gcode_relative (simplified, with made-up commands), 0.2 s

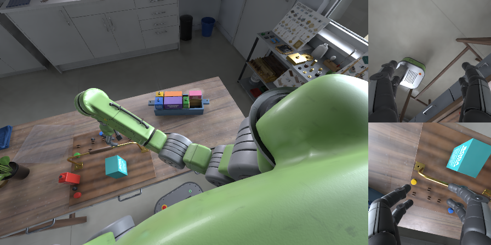R 471 78 176, 1 -1 -100, -13 99 -1, 75, tips 18 -45 147, 18 45 146, -18 45 147, -18 -45 147. L 63 598 124, 0 0 -100, 89 45 0, 126, tips 18 74 147, 18 -74 147, -18 -74 147, -18 74 147. Base. Head -30 60. Camera 90 -31 778, 43 -25 -87, -50 -87 0

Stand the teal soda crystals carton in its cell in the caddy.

T1 G91 G1 X-28.7 Y35.1 Z3.1 A0.3 B-0.2 C-7.0 S74.7
